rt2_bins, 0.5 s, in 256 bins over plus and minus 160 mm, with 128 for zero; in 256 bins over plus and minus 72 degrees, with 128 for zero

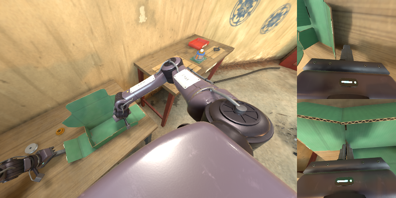R 503 -96 42, 41 0 -91, 1 100 0, 3. L 521 306 23, 24 -46 -86, 0 88 -47, 0. Base. Head -38 53. Camera 115 -44 707, 48 -37 -80, -61 -79 0

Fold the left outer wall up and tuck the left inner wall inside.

0 128 128 128 128 128 128 243 128 82 133 119 128 128 255 128 128 128 128 128
